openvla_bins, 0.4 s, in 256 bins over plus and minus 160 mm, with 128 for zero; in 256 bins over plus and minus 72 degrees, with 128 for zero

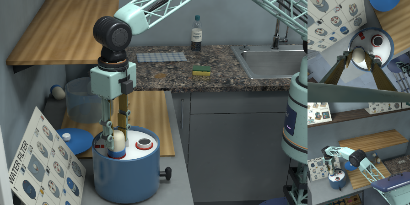R -119 109 1432, -1 90 45, 59 -36 72, 51. Camera 946, 0 -90 -45

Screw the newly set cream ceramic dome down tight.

128 128 128 128 184 156 57
